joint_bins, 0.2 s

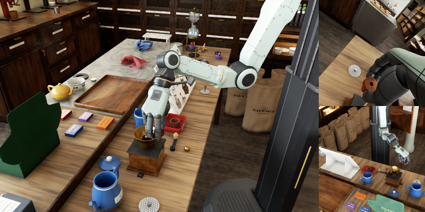R joints -11 16 98 27 -87 -43, 598 204 227, 1 0 -100, 52 85 1, 31, tips 19 30 149, 31 80 150, 8 80 150, -13 52 67. Torso joints 837. Base. Camera 697 994 817, -11 -85 -52, -99 13 0

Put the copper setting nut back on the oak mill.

139 140 117 144 109 98 36 128 128 128 128 128 128 128 128 128 128 128 128 128 128 128 128
